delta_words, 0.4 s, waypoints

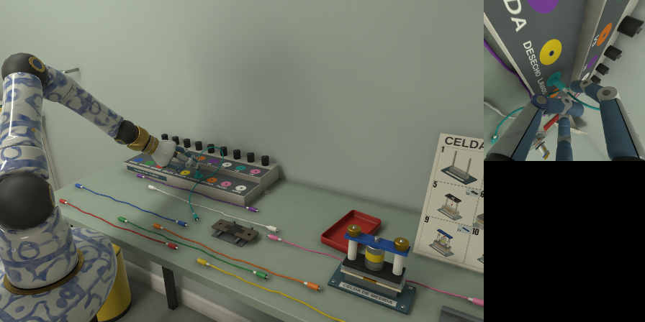R -186 554 1186, 75 62 25, 59 -79 18, 24, tips 0 21 120, 17 9 146, -17 9 146. Base. Camera 626, -2 41 91, 100 5 0

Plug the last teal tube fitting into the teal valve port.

R left 18 up 43 near 18 tipnear 4 ccw 5 tipleft 10t500500500i500500500m500500500 B500500500
